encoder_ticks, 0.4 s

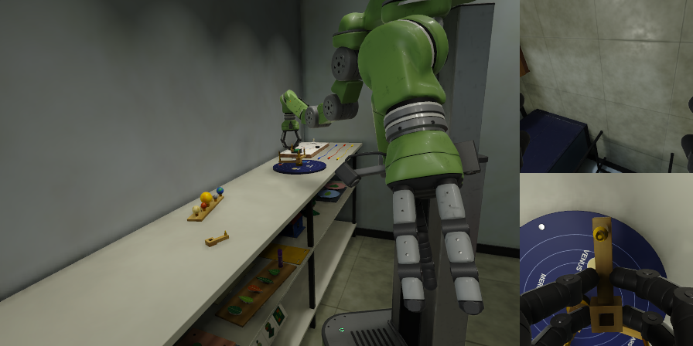R joints 74 27 35 48 123 144 54, 235 -714 133, 0 1 -100, 100 -8 0, 6, tips 18 -12 144, 18 10 143, -18 17 145, -18 -18 145. L joints 60 -5 67 69 121 129 124, 293 674 247, 4 50 -87, -54 -72 -44, 126, tips 18 74 147, 18 -74 147, -18 -74 147, -18 74 147. Torso joints 702. Base. Camera 470 925 437, -3 -97 -25, -100 5 -7
2885,2356,2451,2592,3449,3690,2659,6,18,-12,144,18,10,143,-18,17,145,-18,-18,145,2734,1994,2809,2828,3424,3520,3460,126,18,74,147,18,-74,147,-18,-74,147,-18,74,147,702,0,0,2048

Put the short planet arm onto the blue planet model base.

2932,2506,2298,2557,3512,3600,2883,0,18,12,129,18,-25,120,-18,-26,116,-18,27,115,2733,1993,2809,2829,3424,3520,3460,126,18,74,147,18,-74,147,-18,-74,147,-18,74,147,702,0,0,2048
